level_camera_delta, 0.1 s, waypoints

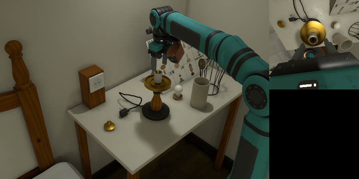R 116 665 1090, 1 100 0, 68 -1 74, 66. Camera 938, 0 59 81, 100 -1 0

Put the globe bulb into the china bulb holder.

R540500535499403500500
